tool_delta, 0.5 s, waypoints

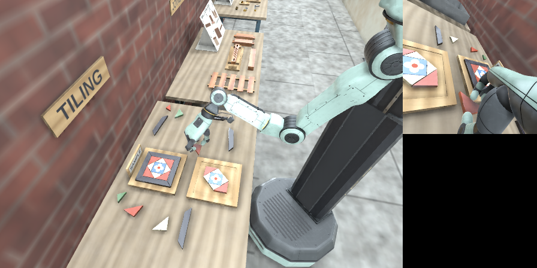R -15 837 683, -1 100 1, -79 -1 -61, 18, tips 23 30 129, 23 80 131, 8 54 76, -13 52 68. Base. Camera 894, 0 74 68, 100 0 0

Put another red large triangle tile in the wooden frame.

R634474504500501500485t500509496i502489496m500500500r500500500 B500500500
